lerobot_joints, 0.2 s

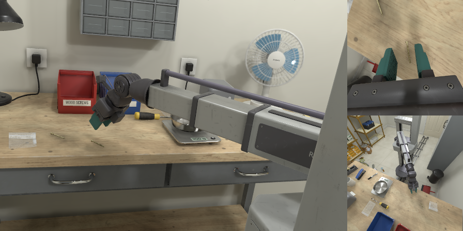R joints -38 129 129 2 -54 -3, 651 475 84, 46 38 -80, 64 -77 0, 34. Torso joints 661. Base. Camera -409 556 498, 90 -28 -33, -25 -96 11
{"j1.pos": -38.0, "j2.pos": 128.6, "j3.pos": 128.6, "j4.pos": 1.5, "j5.pos": -53.5, "j6.pos": -2.5, "grip.pos": 37, "t1.pos": 661.0, "forward.pos": 0.0, "left.pos": 0.0, "turn_left.pos": 0.0}

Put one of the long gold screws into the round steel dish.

{"j1.pos": -38.0, "j2.pos": 128.4, "j3.pos": 128.4, "j4.pos": 1.5, "j5.pos": -53.4, "j6.pos": -2.5, "grip.pos": 37, "t1.pos": 633.6, "forward.pos": -0.2, "left.pos": 0.0, "turn_left.pos": 0.0}
